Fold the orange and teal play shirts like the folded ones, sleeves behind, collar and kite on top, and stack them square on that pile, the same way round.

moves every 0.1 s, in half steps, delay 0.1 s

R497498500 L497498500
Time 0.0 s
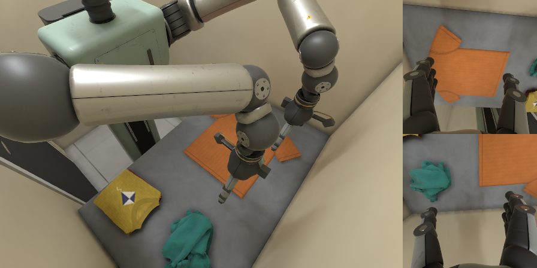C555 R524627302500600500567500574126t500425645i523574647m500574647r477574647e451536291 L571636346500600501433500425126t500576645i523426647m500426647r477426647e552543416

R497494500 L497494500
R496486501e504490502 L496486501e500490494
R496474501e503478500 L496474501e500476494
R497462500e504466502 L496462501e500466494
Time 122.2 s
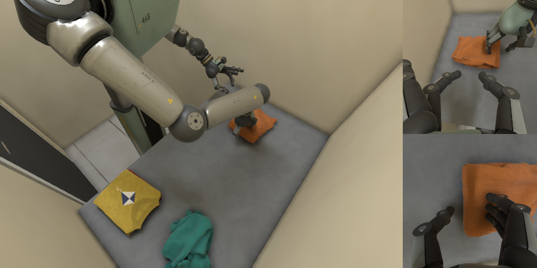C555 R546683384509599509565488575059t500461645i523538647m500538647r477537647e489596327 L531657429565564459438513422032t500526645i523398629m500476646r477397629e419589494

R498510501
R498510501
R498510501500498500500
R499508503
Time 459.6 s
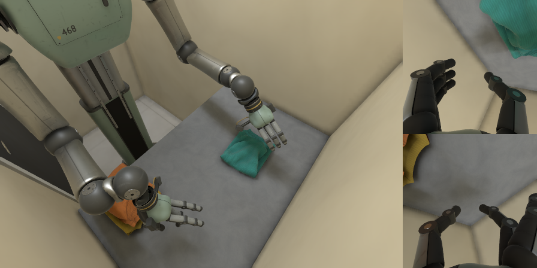C555 R472660277525594477596478515035t500473645i523603629m500526646r477602629e391623333 L565650348556571456504550586056t500538645i523464647m500464646r477464646e483621448

hold
hold
Rt500499501i500499501m500501501r500500501
Rt500489503i500494505m500511503r500494505
Rt500472505i500484512m500523504r500484512
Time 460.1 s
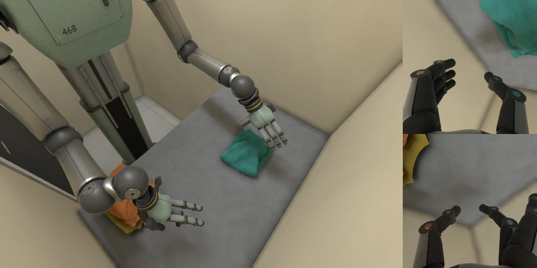C555 R473659277525594476596478515035t500473645i523602629m500526646r477602629e391623333 L565650348556571456504550586056t500538645i523464647m500464646r477464646e483621448

Rt500460501i500476515m500539501r500476515
Rt500463498i500477513m500538498r500477513
Rt500474496m500526496
Rt500485496
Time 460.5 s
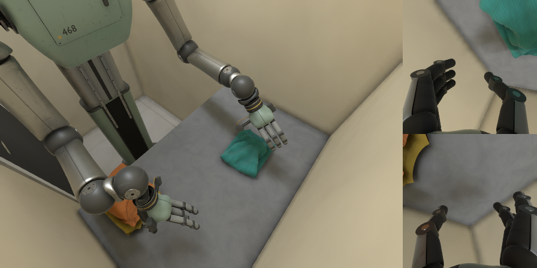C555 R473659277525594476596478515104t500440649i523581643m500561650r477581643e391623333 L565650348556571456504550586056t500538645i523464647m500464646r477464646e483621448

Rm500505498
Rm500502499
Rt500497499 B501502503
B503510516
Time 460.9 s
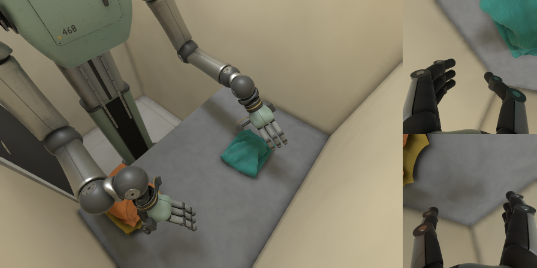C555 R473659277525594476596478515126t500426646i523574647m500574647r477574647e391623333 L565650348556571456504550586056t500538645i523464647m500464646r477464646e484621448

B505522534
B507532549
B508537555
B507535552
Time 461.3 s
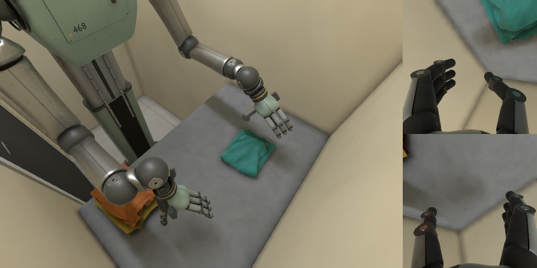C555 R490660288528594479595477523126t500424645i523574647m500574647r477574647e404623337 L576649366560570462496550587056t500538645i523464647m500464646r477464646e486621460

B505526539
B503512521
hold
hold
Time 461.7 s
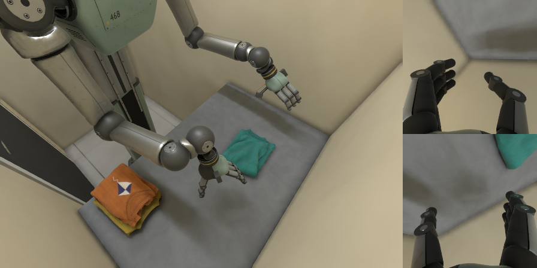C555 R515659309529594481591479535126t500424645i523574647m500574646r477574647e422623345 L591651398563571468485551585056t500538645i523464647m500464646r477464646e489621477

hold
hold
hold
hold
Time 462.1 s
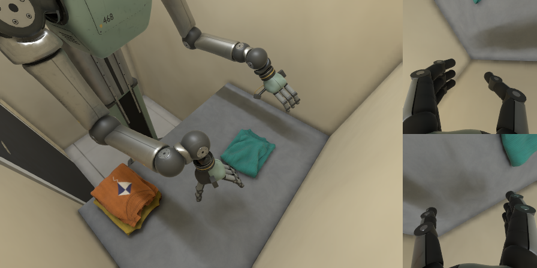C555 R512660306530594482591478534126t500424645i523574647m500574646r477574647e421623344 L588649394564570469486550585056t500538645i523464647m500464646r477464646e489621476

hold
hold
hold
R504500507500496500500t500501500i500499500m500499500r500499500
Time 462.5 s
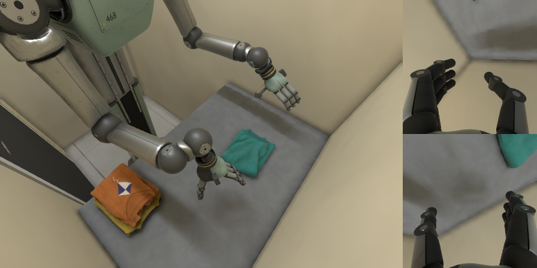C555 R513659307530594482591478535126t500424645i523574647m500574646r477574647e422623344 L589650396564571469486550585056t500538645i523464647m500464646r477464646e489621476

R510500517501492502500t500505500i500495500m500495500r500496500
R514500524502490503500t500508500i500492500m500492500r500493500
R515502526502488503500t500510500i500490500m500490500r500490500
R515506526501486502500t500510500i500490500m500490500r500490500
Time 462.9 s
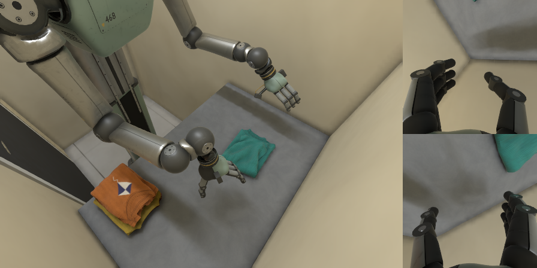C555 R515660310529594484590479539122t500429645i523569647m500569647r477570647e424622346 L589650395564571469486550585056t500538645i523464647m500464646r477464646e489621476

R515506526501486502500t500509500i500490500m500490500r500489500
R516506528502486503500t500507500i500490500m500489500r500489500
R518506531504486502500t500506500i500489500m500489500r500489500
R519510533502484503500t500506499i500489500m500489500r500489500
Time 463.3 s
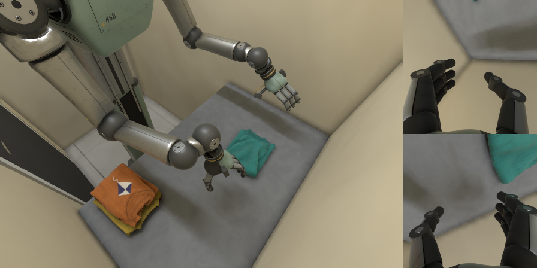C555 R519661316529595488586480548099t500439646i523557647m500556647r477557647e427622346 L589650395564571469486550585056t500538645i523464647m500464646r477464646e489621476

R519510533502484503500t500507499i500489500m500489500r500489500
R520510530502484503500t500508499i500489500m500488500r500489500
R519512533504484502500t500509500i500490500m500495500r500496500
R518512531504484502500t500509500i500495500m500495500r500495500
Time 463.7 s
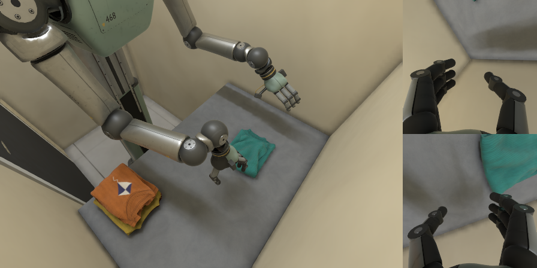C555 R524664323527596493580482557079t500446645i523544647m500543647r477544647e431620346 L589650395564571469486550585056t500538645i523464647m500464646r477464646e489621476

R519512533502482503500t500510500i500497500m500497500r500496500
R518514531502482503500t500510500
R519514528502484503500t500501500i500497500m500498500
R519514528502486503500t500500499i500499500
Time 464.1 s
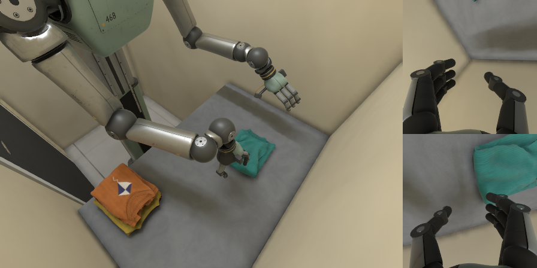C555 R528667330525597498572483567064t500456645i523538647m500538647r477539647e435618344 L589650395564571469486550585056t500538645i523464647m500464646r477464646e489621476

R516514528503486505500t500502500
R515514526504488507500i500499500m500498500r500498500
R515516526503488505500t500509499i500496499m500496499r500496499
R514516524503488505500t500502500i500500499m500500499r500500499
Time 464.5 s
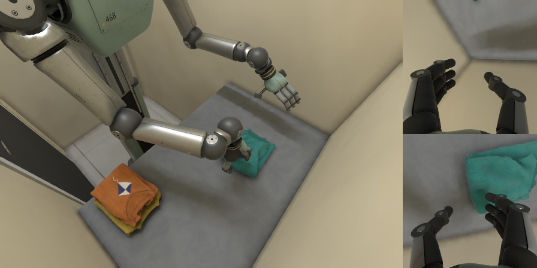C555 R533671336521598502566484574061t500458645i523537647m500537647r477538647e440616343 L589650395564571469486550585056t500538645i523464647m500464646r477464646e489621476

R512514521503488505500t500501500i500501500m500501500r500501500
R509514520502490503500
R507512517500492504500
R503506510
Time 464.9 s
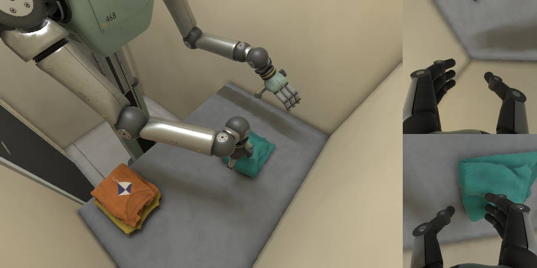C555 R536675341516598506560485579058t500461645i523537647m500537646r477537647e445613342 L589650395564571469486550585056t500538645i523464647m500464646r477464646e489621476

hold
hold
hold
R496504498
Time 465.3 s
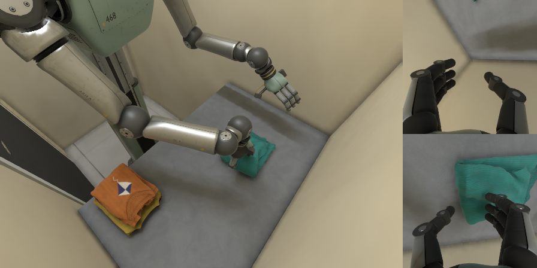C555 R537676343515599506559486580058t500461645i523537647m500537647r477538647e446612342 L589650395564571469486550585056t500538645i523464647m500464646r477464646e489621476

R496512498
R496516498501498502500
R496516498
R496518498501500502500
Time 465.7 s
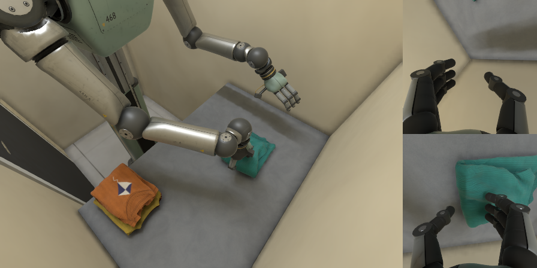C555 R536679342514599506558487580058t500461645i523537647m500537647r477538647e446612341 L589650395564571469486550585056t500538645i523464647m500464646r477464646e489621476

R496520498501500502500
R497520499501500502500
R497520499503500501500
R495518499501498502500
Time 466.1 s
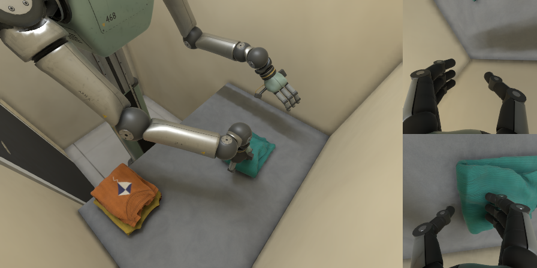C555 R536683342512599507558487580058t500461645i523537647m500537647r477538647e447611339 L589650395564571469486550585056t500538645i523464647m500464646r477464646e489621476

R496516498501498502500
R496516498501500502500
R496514498
hold
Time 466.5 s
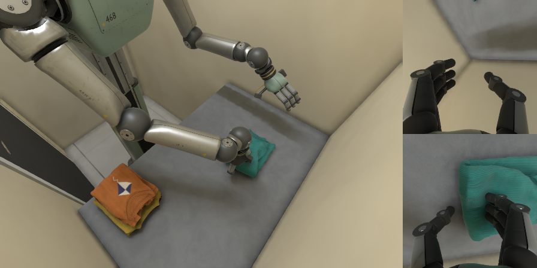C555 R536688342511599508558487580058t500461645i523537647m500537647r477538647e448610338 L589650395564571469486550585056t500538645i523464647m500464646r477464646e489621476

hold
hold
hold
R496500500
R496504500
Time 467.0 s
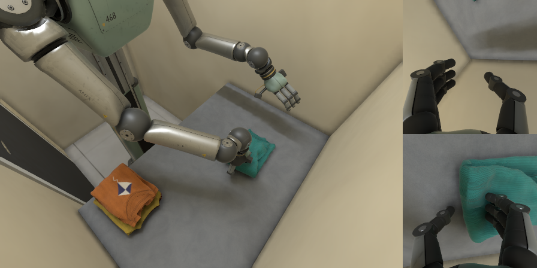C555 R536688341511599508558487580058t500461645i523537647m500537647r477538647e448610338 L589650395564571469486550585056t500538645i523464647m500464646r477464646e489621476

R498504501
R498504501
R497504499
R497506499
